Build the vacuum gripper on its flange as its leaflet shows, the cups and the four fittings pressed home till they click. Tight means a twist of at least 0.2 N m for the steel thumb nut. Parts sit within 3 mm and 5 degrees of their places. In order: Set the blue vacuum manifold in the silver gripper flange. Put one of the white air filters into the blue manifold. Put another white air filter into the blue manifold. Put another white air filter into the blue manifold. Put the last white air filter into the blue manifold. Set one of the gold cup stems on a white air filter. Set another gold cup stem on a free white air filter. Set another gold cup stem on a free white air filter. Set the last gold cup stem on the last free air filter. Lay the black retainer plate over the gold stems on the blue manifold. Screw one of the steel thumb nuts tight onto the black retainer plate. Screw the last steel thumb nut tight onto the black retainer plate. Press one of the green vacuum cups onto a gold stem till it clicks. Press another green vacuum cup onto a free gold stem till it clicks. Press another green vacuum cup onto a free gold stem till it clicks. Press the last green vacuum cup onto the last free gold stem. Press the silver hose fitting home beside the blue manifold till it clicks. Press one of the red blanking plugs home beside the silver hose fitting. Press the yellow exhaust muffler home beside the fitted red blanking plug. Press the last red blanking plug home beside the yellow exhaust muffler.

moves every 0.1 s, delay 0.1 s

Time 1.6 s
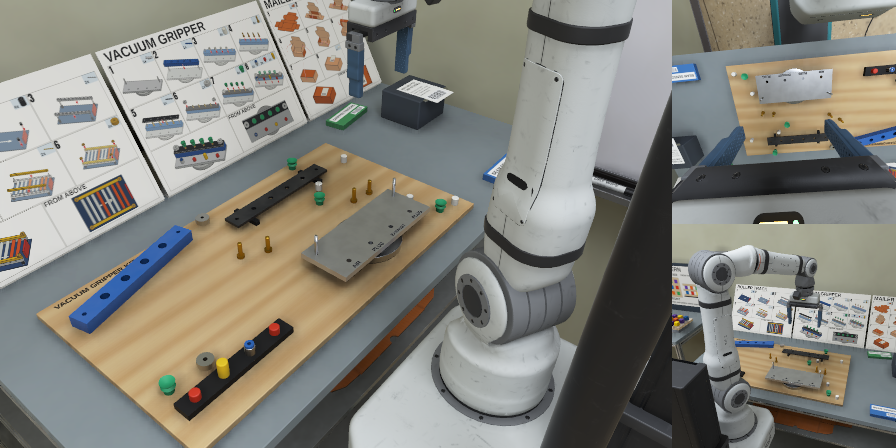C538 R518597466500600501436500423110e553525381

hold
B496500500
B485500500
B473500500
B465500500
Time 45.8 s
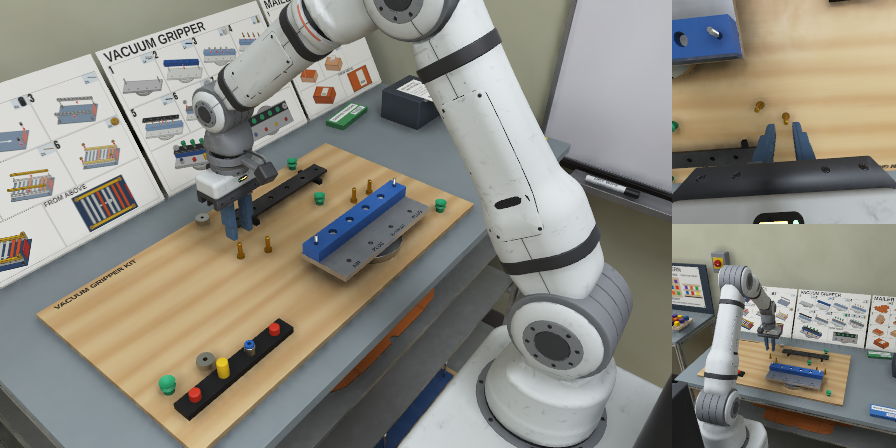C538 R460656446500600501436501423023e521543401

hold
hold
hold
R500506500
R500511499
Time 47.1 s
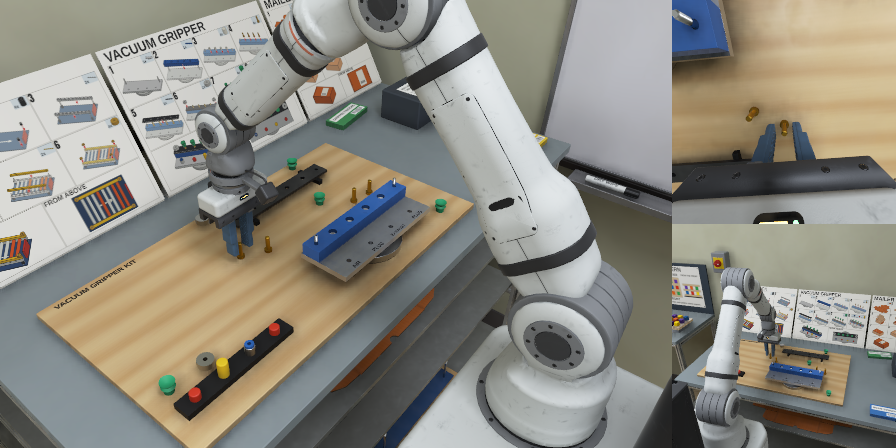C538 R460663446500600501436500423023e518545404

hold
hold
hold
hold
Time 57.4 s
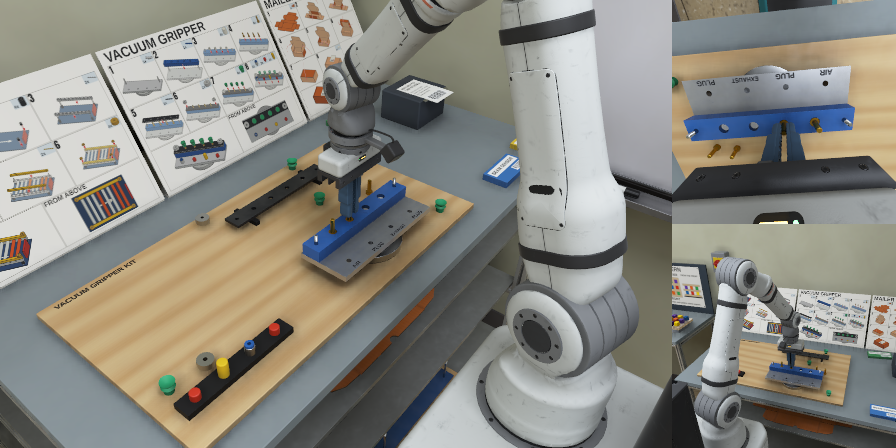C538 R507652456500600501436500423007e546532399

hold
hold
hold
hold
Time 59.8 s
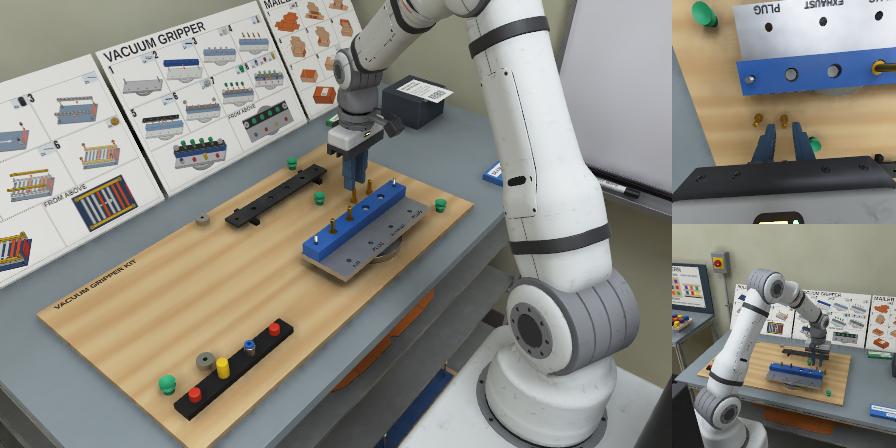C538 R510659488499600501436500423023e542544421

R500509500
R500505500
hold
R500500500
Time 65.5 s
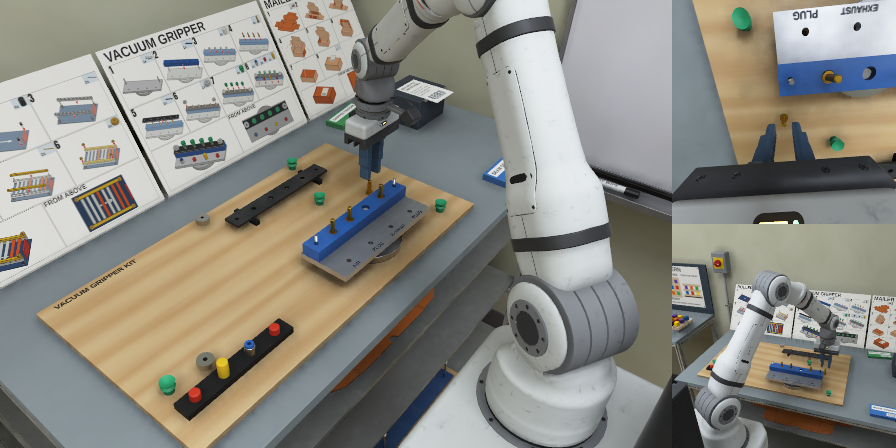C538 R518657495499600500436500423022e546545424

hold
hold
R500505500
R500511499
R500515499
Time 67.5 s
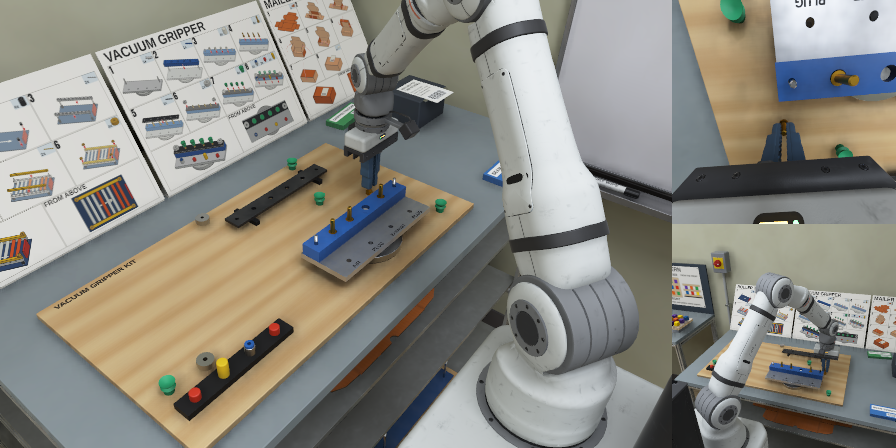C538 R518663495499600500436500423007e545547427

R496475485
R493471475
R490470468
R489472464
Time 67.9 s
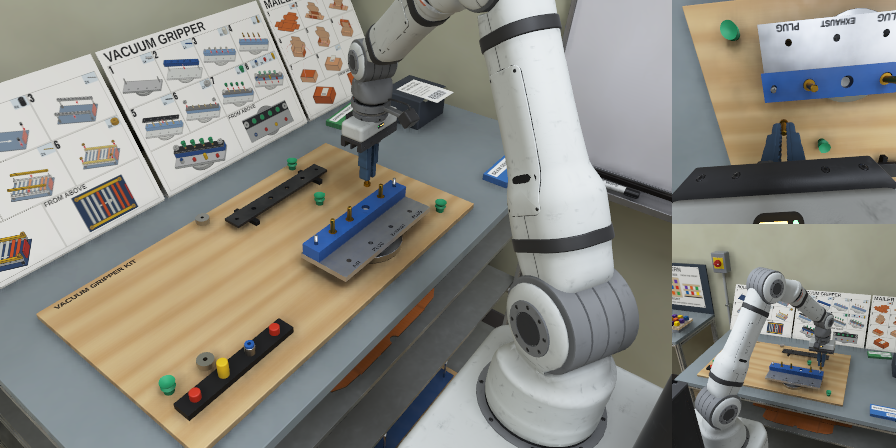C538 R516653488499600501436500423007e546542420

R490476460
R493481459
R499494461
R504506467
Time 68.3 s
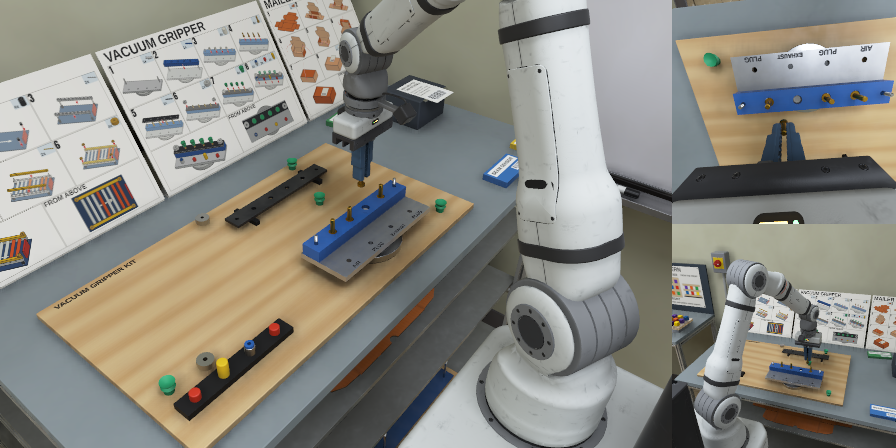C538 R512644472499600501436500423007e548534406

R505512479
R504511491
R502507498
hold
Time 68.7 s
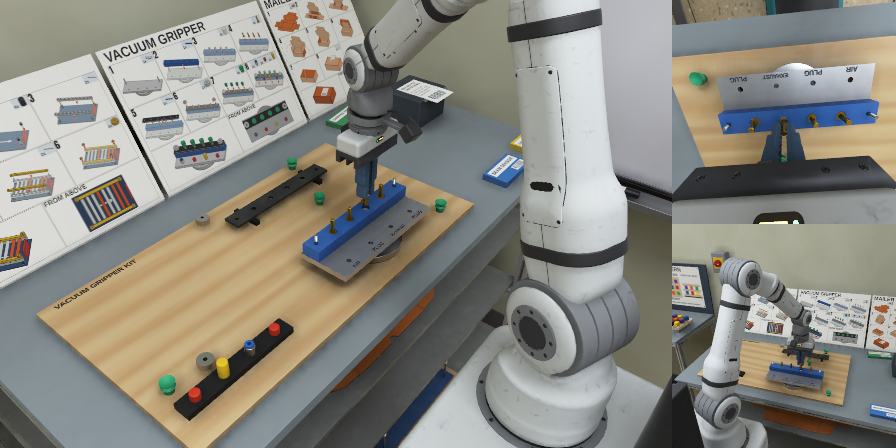C538 R514649465499600500436500423007e549532401

hold
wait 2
R500501500
R501503500
R501504500
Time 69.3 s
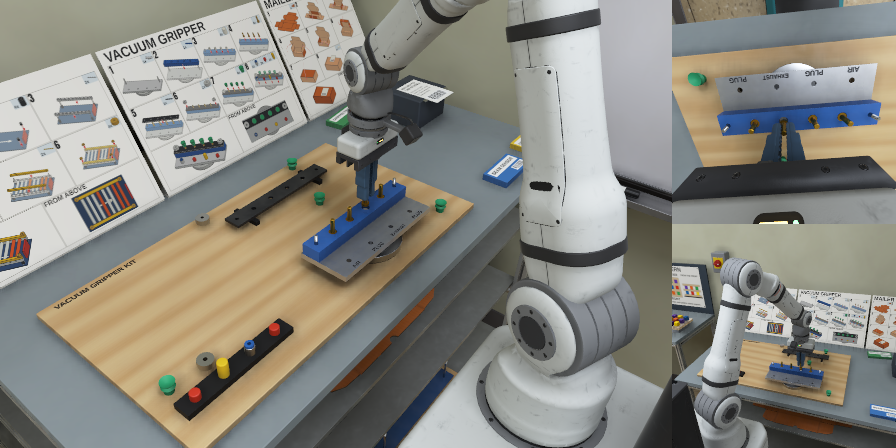C538 R514649465499600500436500423007e549532401

R500504500
R500504500
R500504500
R500503500
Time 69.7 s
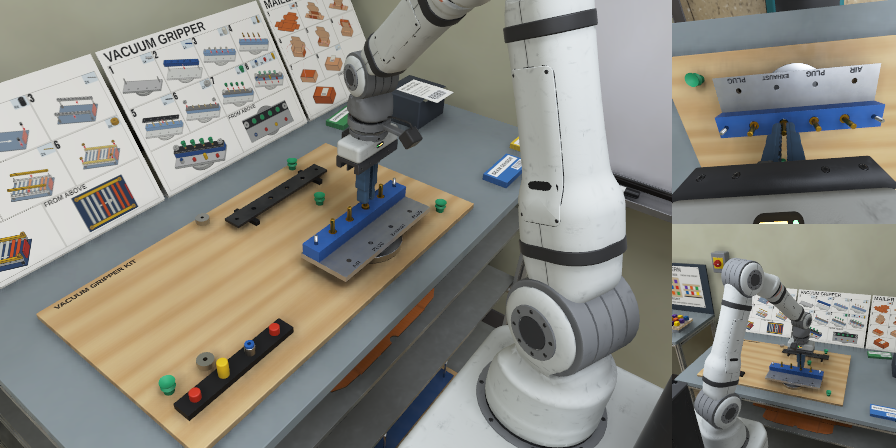C538 R514651465499600500436500423007e549533402

R500502500
hold
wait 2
R500500500500500500512
hold
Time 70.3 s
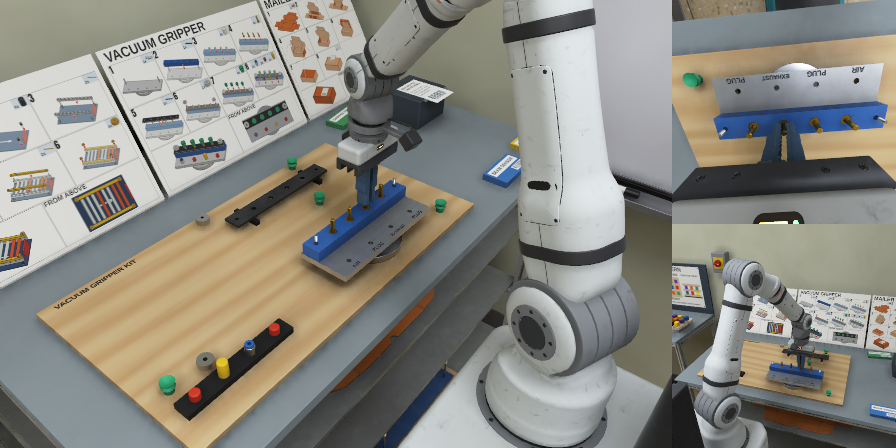C538 R514652465499600500436500423007e548533403

hold
hold
hold
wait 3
R500495499
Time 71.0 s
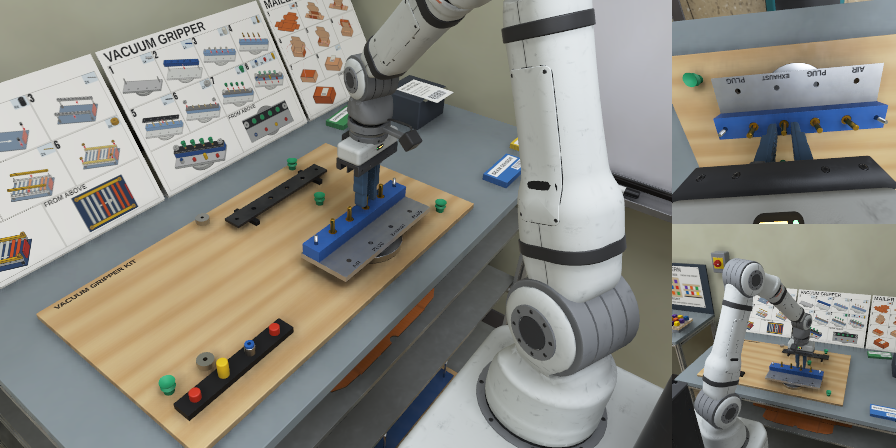C538 R514652465499600500436500423019e548533403

R500491500500501500535
R497486502501505500500
R494485504500510500500
R488490507500515500500
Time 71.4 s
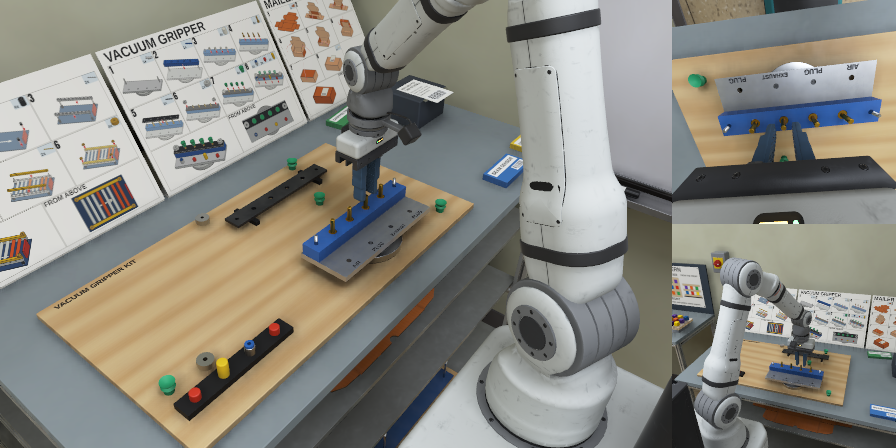C538 R513648465499600501433500426027e549532401

R483498511500518500500
R479504513500520500500
R479505513500520500500
R480505512500520500500
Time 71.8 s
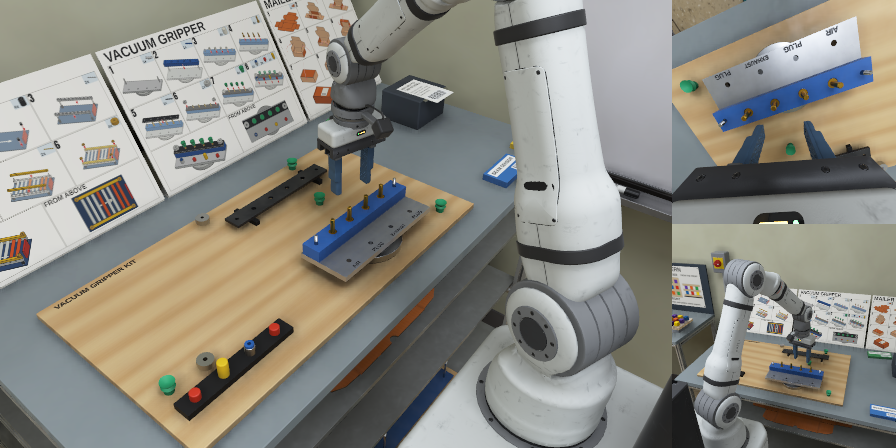C538 R506647470500600501417500445054e546534404

R480505512500520500500
R480507512500520500500
R480507513500520500500
R480506513500520501500
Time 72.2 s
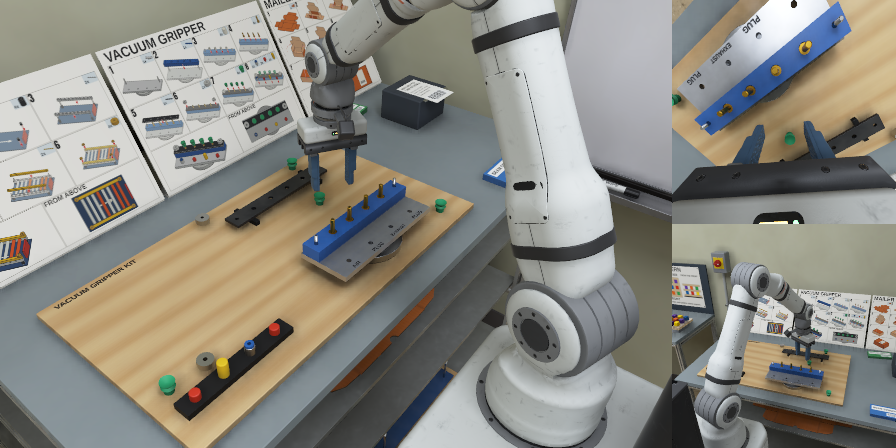C538 R498650474500600501405500470054e541538410

R479506513500520501500
R480506512501519500500
R480506512501519500500
R480506512500520500500
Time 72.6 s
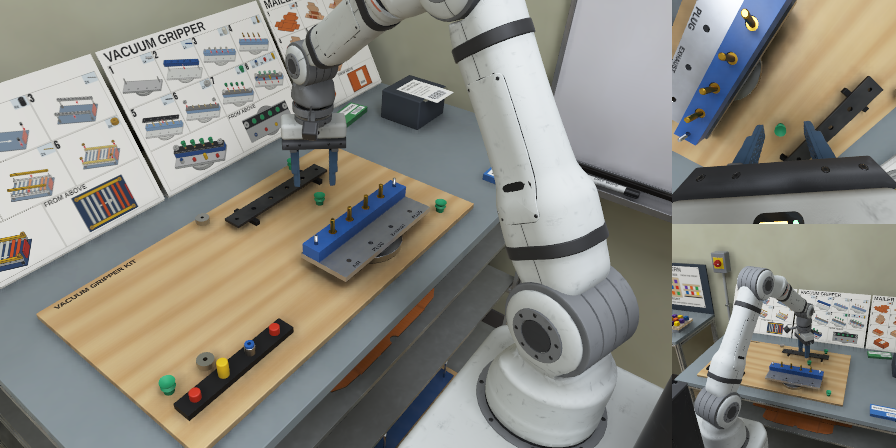C538 R490652480500600501400500497054e535542415

R480506512500520501500
R480507512500520500500
R480507512500520500500
R480508512500520500500
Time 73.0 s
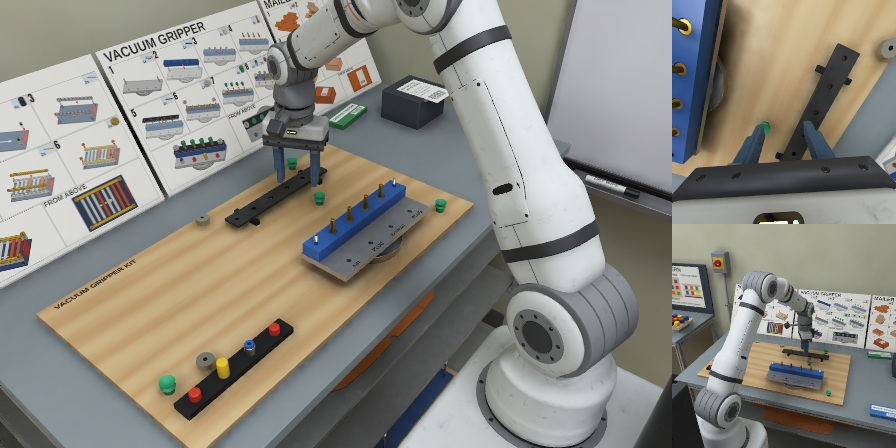C538 R482655485500600500403500525054e530548420

R481509512501520501500
R483510511501520501500
R486510509500519500500
R492509505500516500500
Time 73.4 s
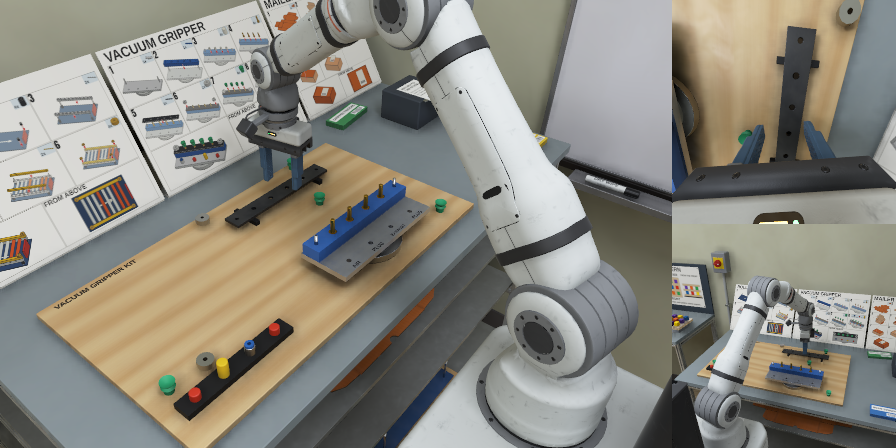C538 R475658489500600501414499551054e525554424

R496507502500513500500
hold
R500501500500503500500
hold
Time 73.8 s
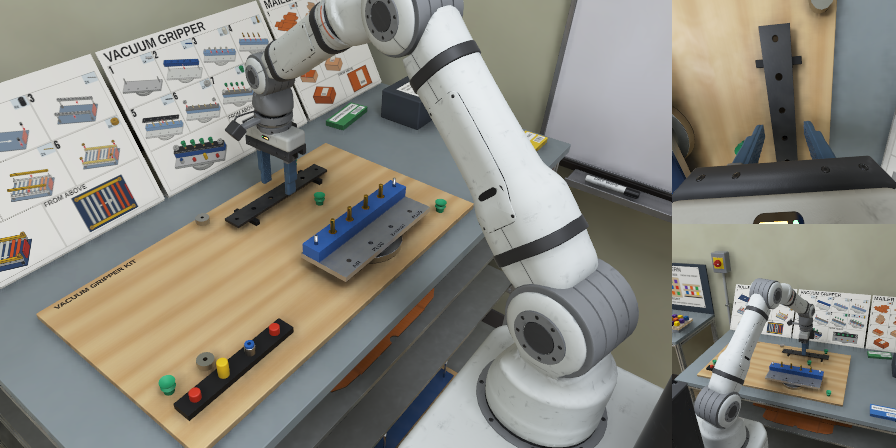C538 R473661490500600500423500564054e523557426

hold
hold
R500504500
R500507499
R500509499
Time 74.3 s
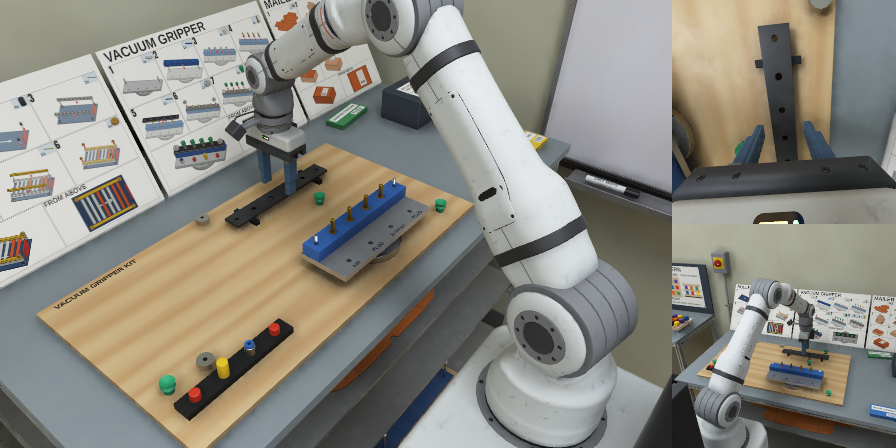C538 R473661490500600500423500564054e523557426

R500508500
R501507500
hold
hold
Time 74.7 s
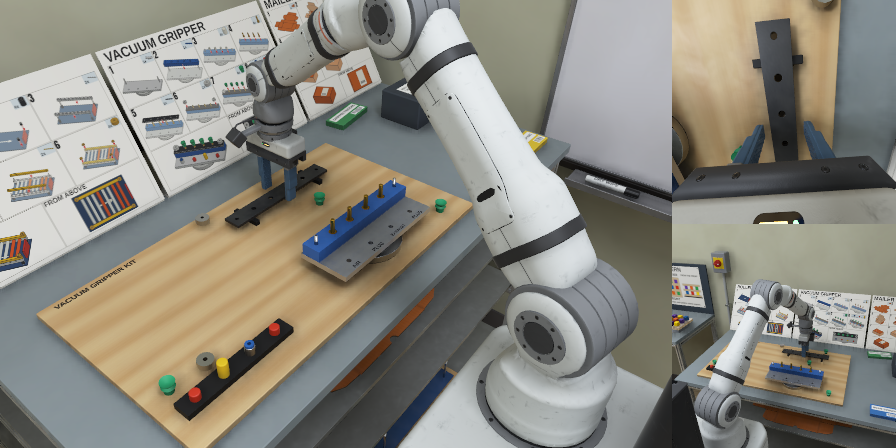C538 R473665490500600500423500564054e522558427

R500500500
R500500500500500501460
R500500500500500500460
R500499500500500500460
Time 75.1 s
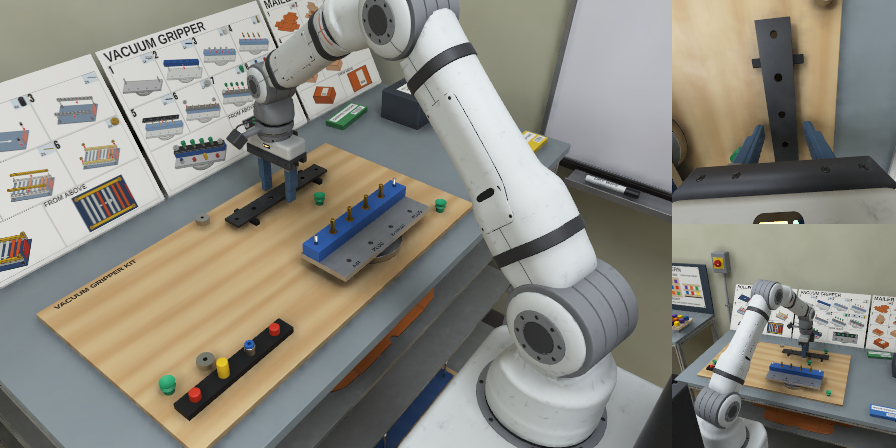C538 R473665490499600500423499564049e522558427

R499500499500500500460
R500500500500500500464
hold
R500500500
hold
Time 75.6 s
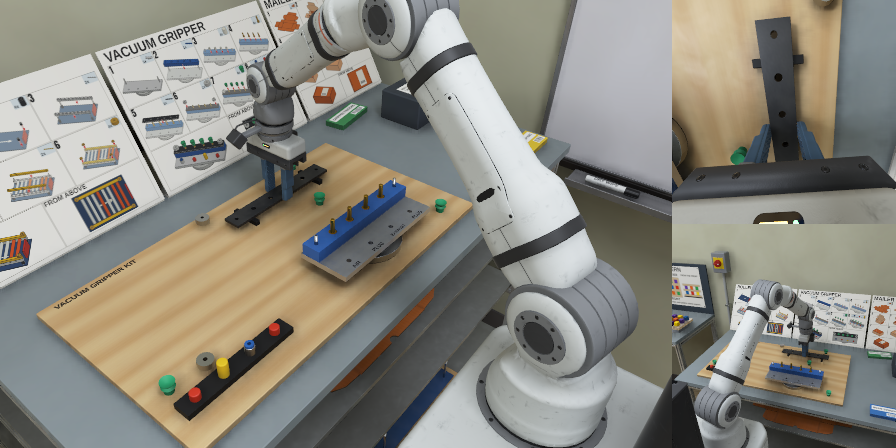C538 R473665490500600500423500564035e522558427

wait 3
R500492500
R502483498
R512474490
R525472480
R535474474
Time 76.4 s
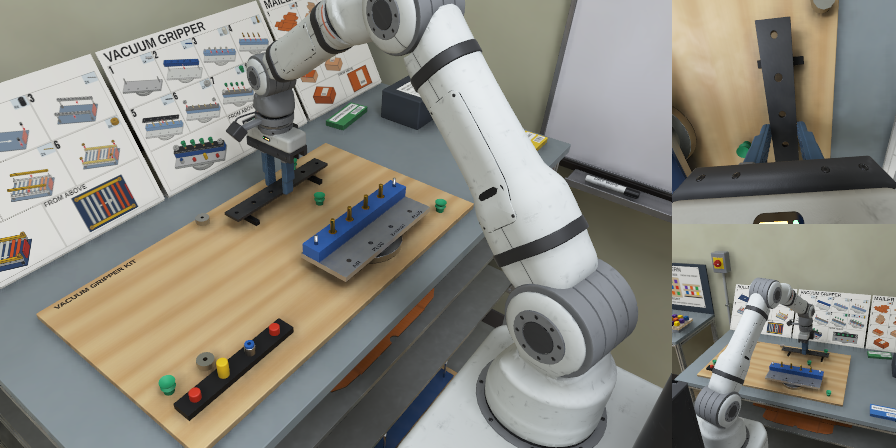C538 R475660489500600500423500564035e524555425

R538478470500500500500
R539482469
R540482469
R540482469
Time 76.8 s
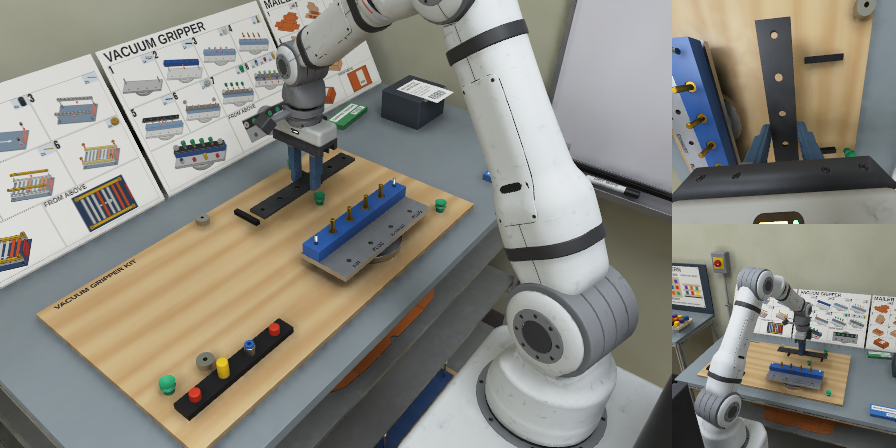C538 R489651477499600501423499564035e535542414

R540483469
R537488470
R533495474
R522503483
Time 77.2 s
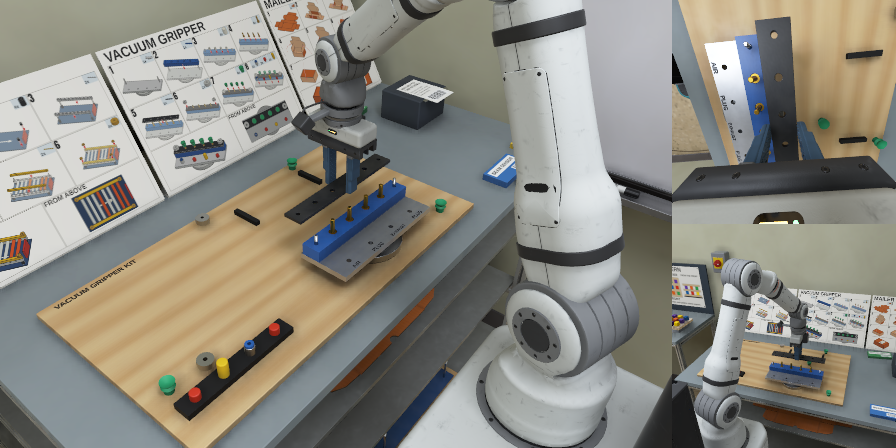C538 R505645465499600501423499564035e546533401

R510508493
R502507498
hold
hold
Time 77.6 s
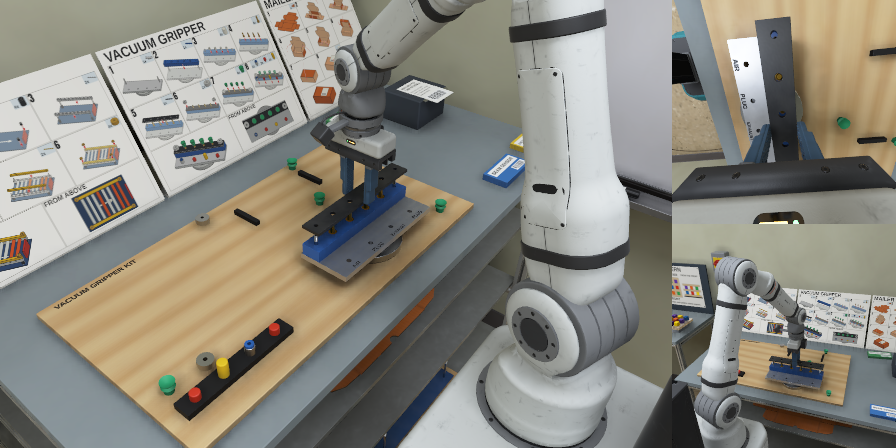C538 R511647461500600501423499564035e549531398

hold
hold
R500501500
R500502500
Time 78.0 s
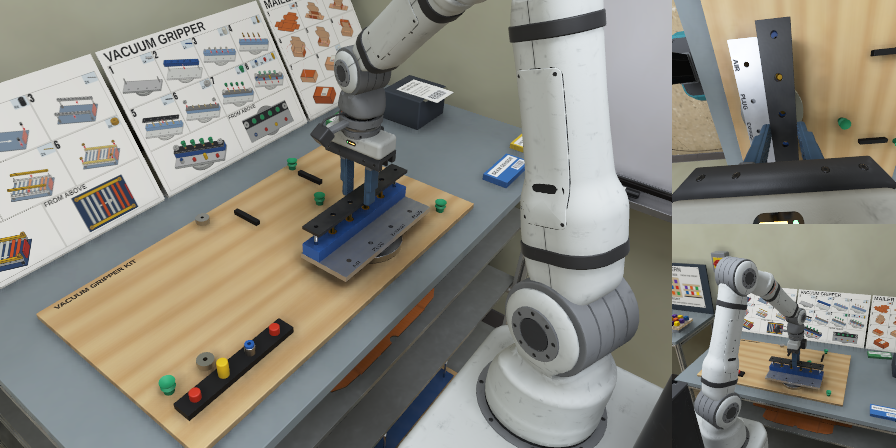C538 R511647460500600501423499564035e549531398

R500505500
R500506500
R500508500
R500508500
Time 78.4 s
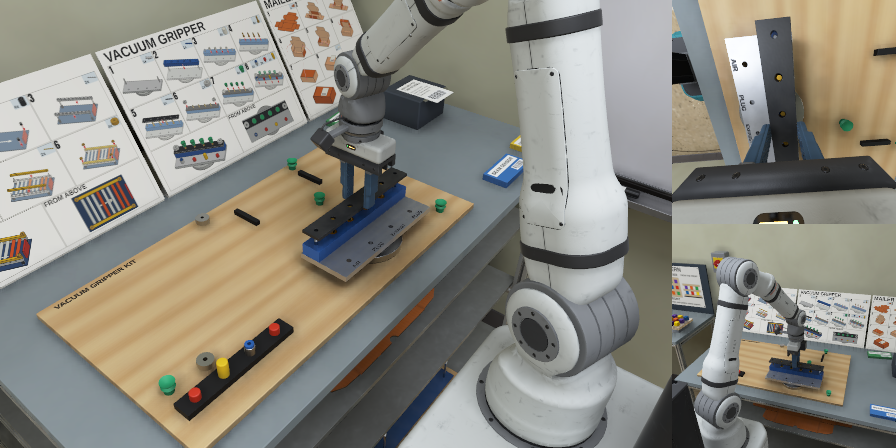C538 R511649460500600501423499564035e549532399

R500508501
R500508502
R500506502
R500504501
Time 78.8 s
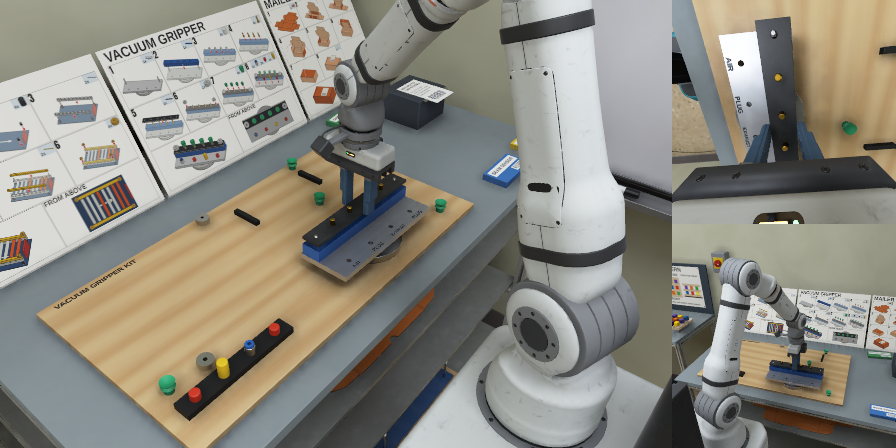C538 R511653461500600501423499564035e547533401

R500502498
R500502496
R500502497
R500501500
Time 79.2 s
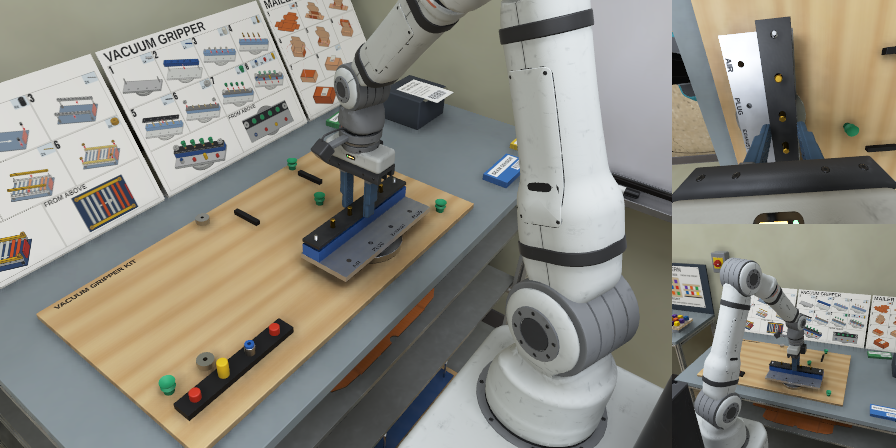C538 R511654460500600501423499564035e547533401

R500501501
hold
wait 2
R500500500
R500502500
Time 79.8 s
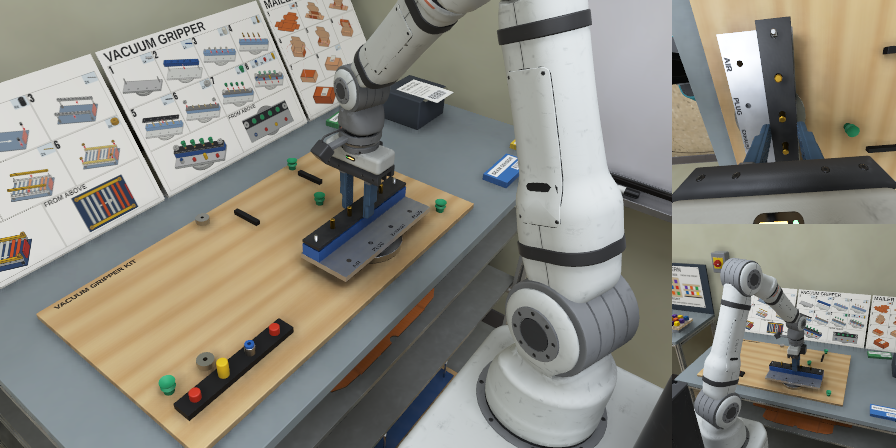C538 R511654460500600501423499564035e547533402

hold
hold
hold
R500500499500500500513
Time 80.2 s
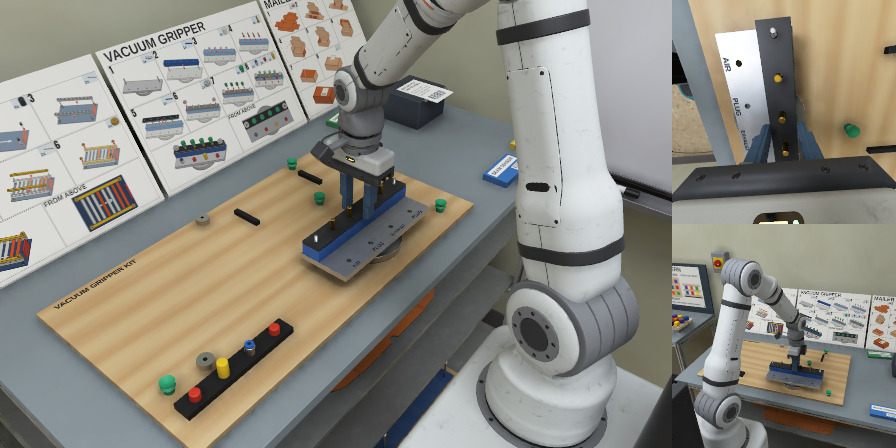C538 R511655461500600501423499564035e547533402

hold
hold
hold
hold
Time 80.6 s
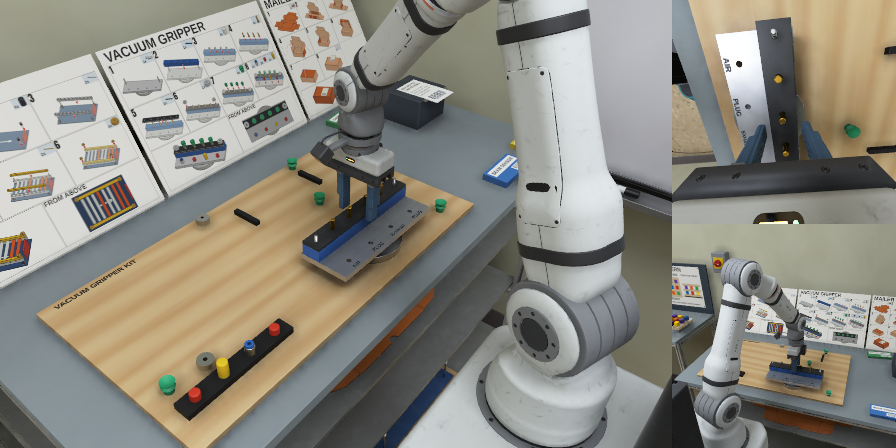C538 R510655460500600501423499564048e546533402

hold
R500491500500495500494
R500480500500490500500
R497466497500485500500
R493458491500482500500
R486457481500480500500
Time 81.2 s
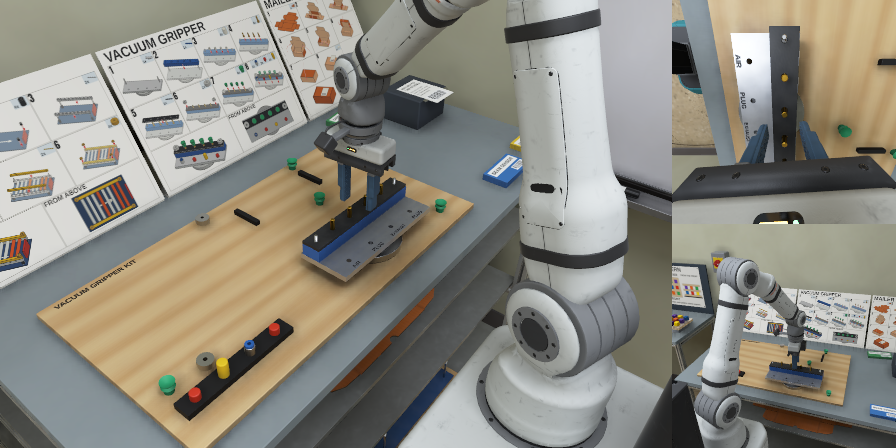C538 R510648460500600501416499554042e549531398

R480465472500480500500
R473481464500480500500
R469496460500480500500
R468508458499480500500
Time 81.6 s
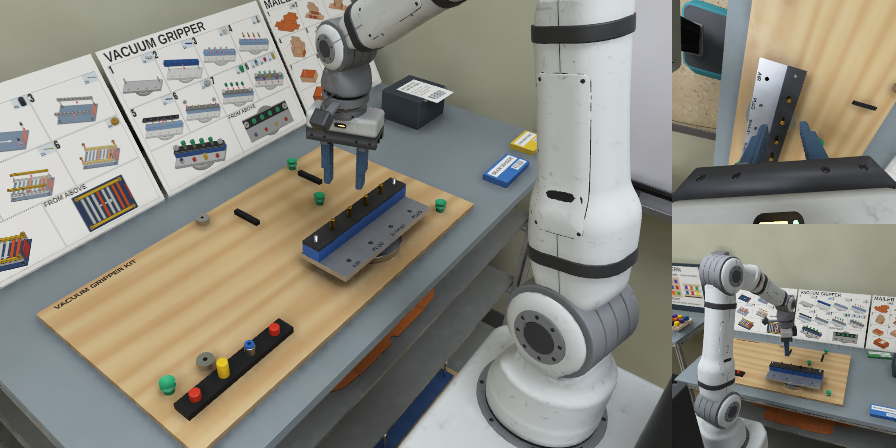C538 R503634450500600501404499529042e553528387

R469514458499480500500
R469518458499480500500
R469518458500480500500
R469518458500480500500
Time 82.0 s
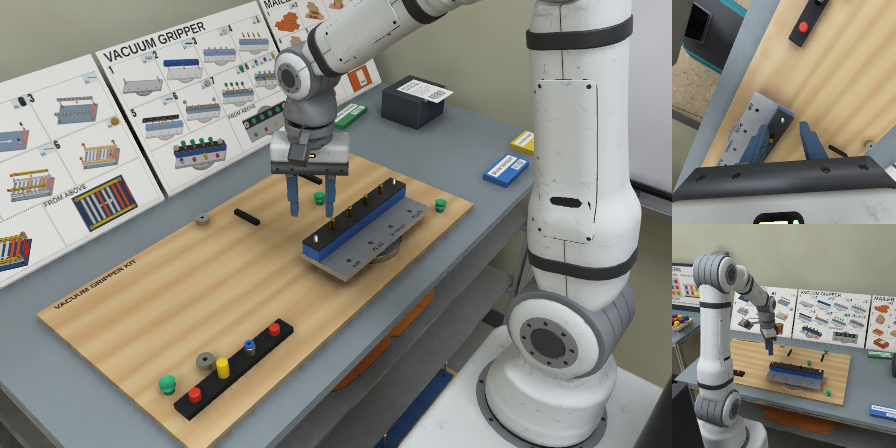C538 R490638433500600501400500501042e549528383

R469518459500480500500
R469519458499480500500
R469519458499480500500
R469518459499480501500
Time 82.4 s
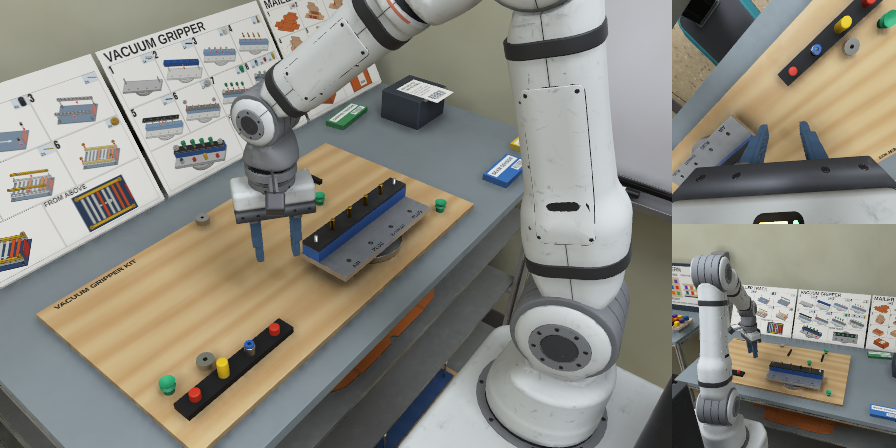C538 R477645416500600501404501474042e542529382

R469518459499480501500
R469518459499480500500
R469518459500480500500
R472519462500480500500
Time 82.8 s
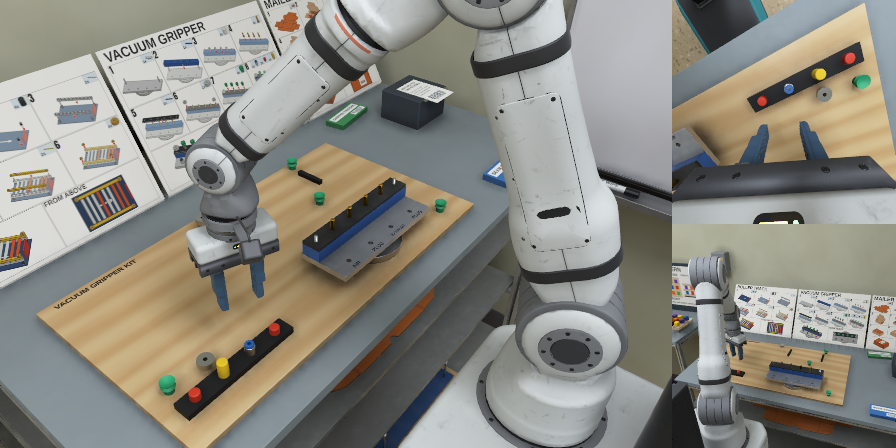C538 R465652400500600501415500448042e531532379

R476519467500481501500
R484517479499484500500
R492514490499487500500
R498508498499492500500
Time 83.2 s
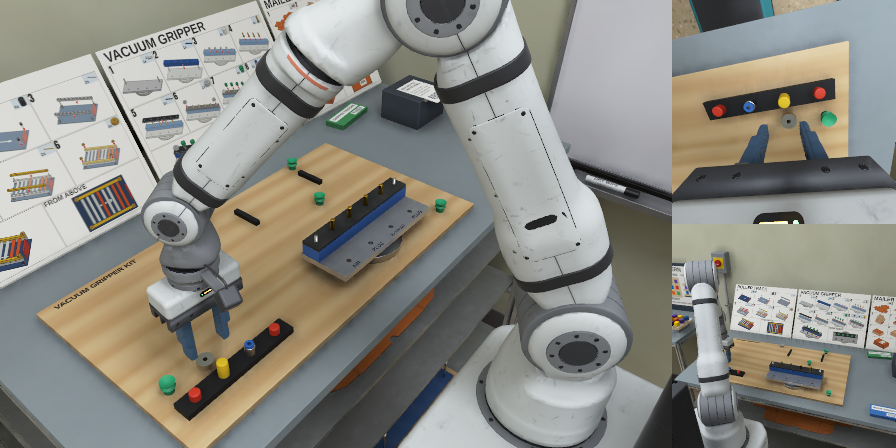C538 R455659387500600501431501428042e521537376

hold
hold
R500505500
R500511499
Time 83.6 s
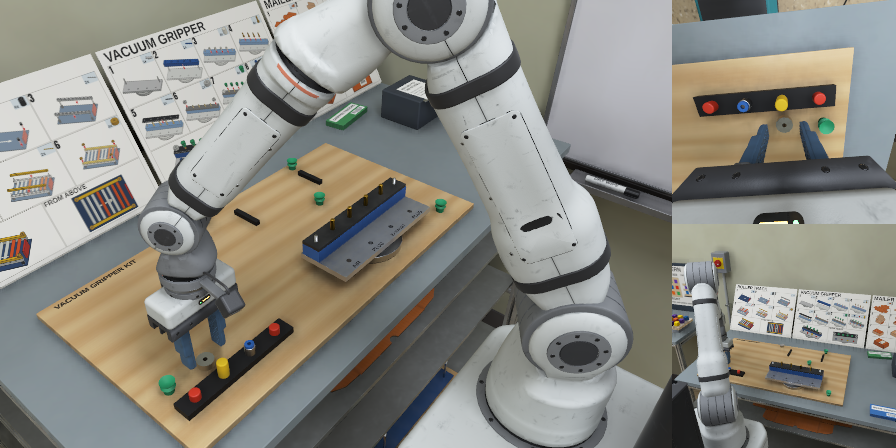C538 R455661386500600501436501423042e519538376

R500514499
R500512500
R500508500
R500504500
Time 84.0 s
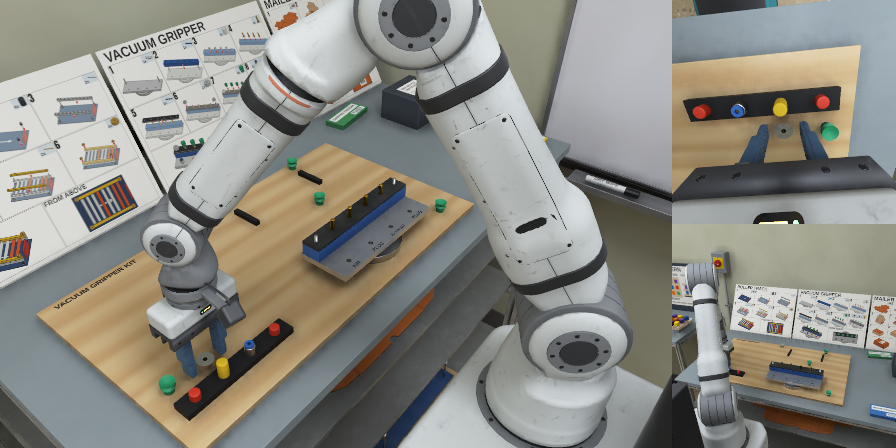C538 R455666386500600501436501423042e516539376

R500502500
hold
R500500500500500500460
R500499500500500500460
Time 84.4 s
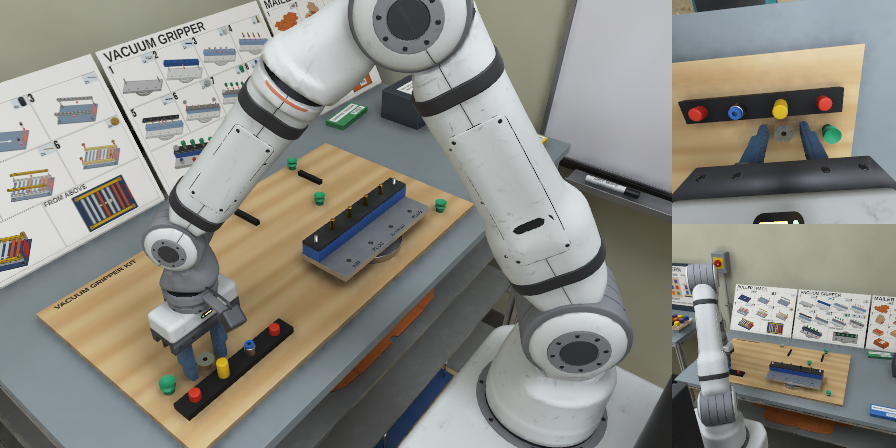C538 R455667386500600501436500423042e516540376

R500499500500500501460
hold
R501500500500500500500
hold
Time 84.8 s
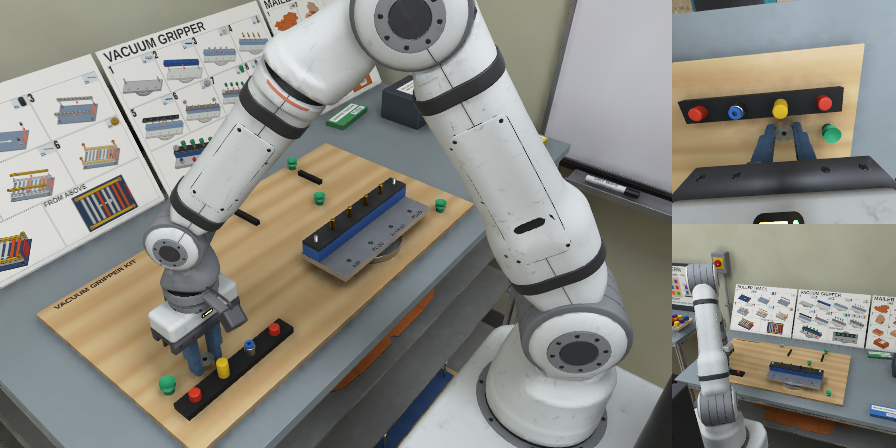C538 R454667386499600501436500423024e516540376

hold
R500500500
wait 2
R500491501500496500500
R502481503500491500500
R510471513500486500500
R519469525500483500500
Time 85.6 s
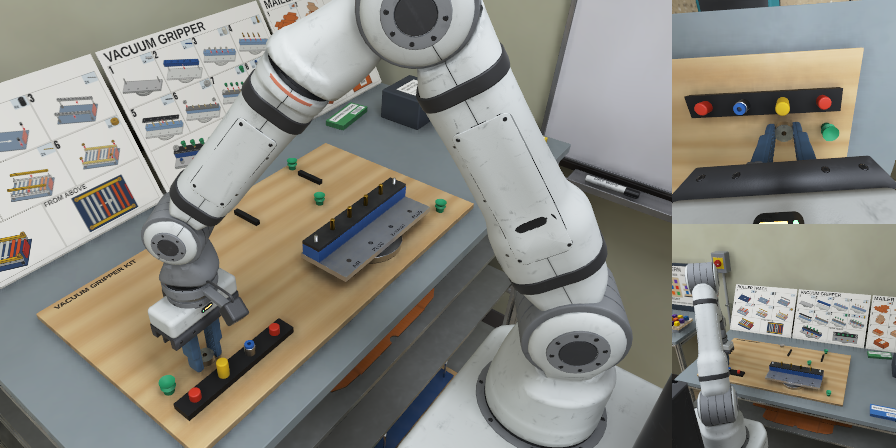C538 R455664387500600501441500420023e518538376

R526475538500481500500
R531483544500481500500
R533488546500481499500
R534489546501481499500
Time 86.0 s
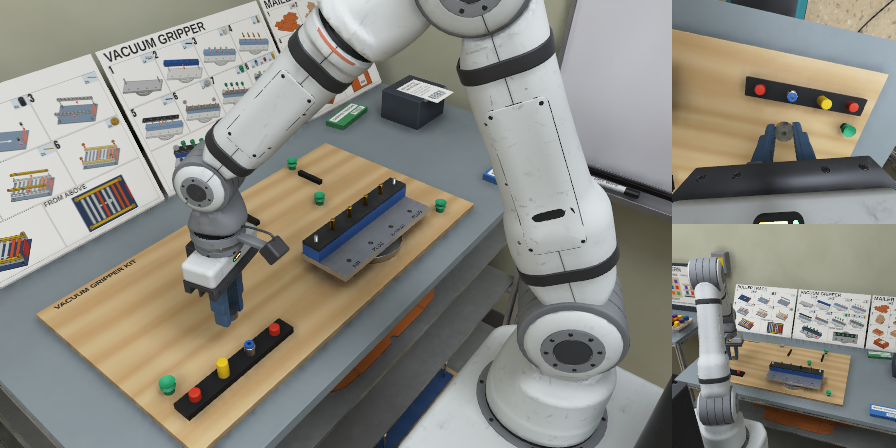C538 R464654400499600500462500407023e530533380

R533489547501481499500
R533489547500482500500
R533488547500482500500
R534489546501481499500
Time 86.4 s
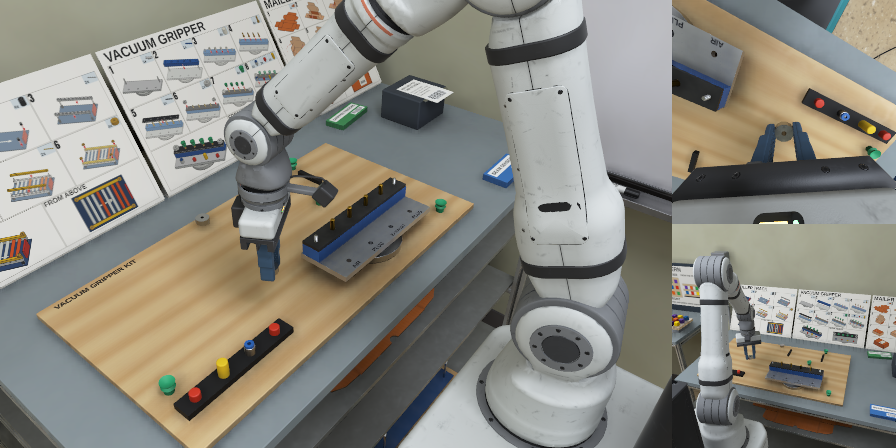C538 R478650418499600500488500401023e539530384

R531491544501481499500
R527495539501482499500
R518503526500484500500
R509509512500487500500
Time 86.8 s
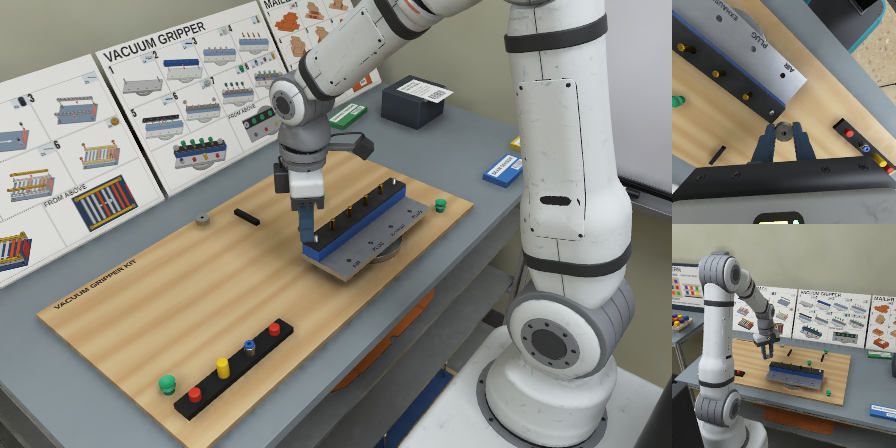C538 R490646436499600500514500401023e545529388

R502508504
hold
R500500500501500500500
hold
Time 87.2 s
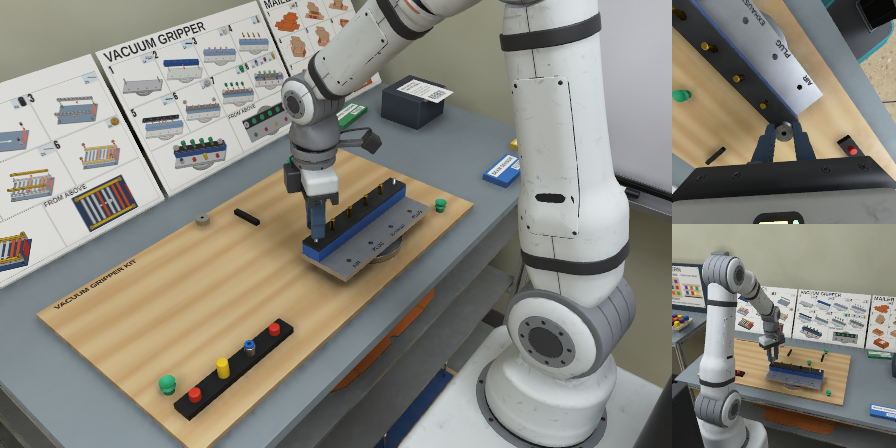C538 R492648439499600500525500403023e544530390

hold
R501501500
R501502500
R501504500
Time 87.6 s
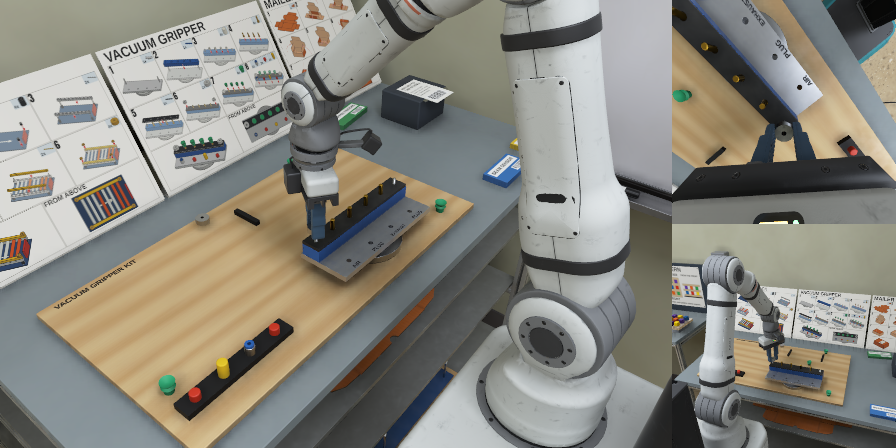C538 R493649439499600501525501403023e544530390

R500505500
R500505500
R500505500
R500504500
